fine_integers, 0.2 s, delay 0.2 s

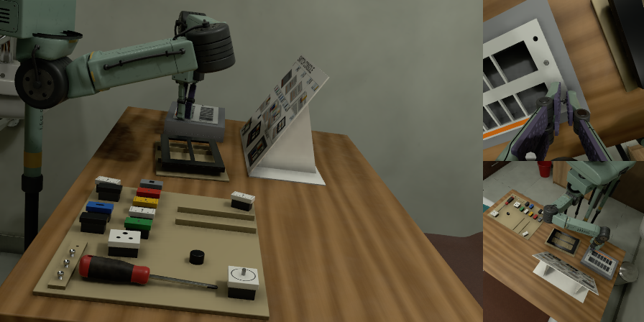R 394 420 68, 1 0 -100, -10 -100 0, 7. Base. Camera 939 -1144 454, -21 93 -29, 95 26 14
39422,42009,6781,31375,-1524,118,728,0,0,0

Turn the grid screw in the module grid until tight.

39079,41568,6777,27759,-14829,93,0,-14,10,1
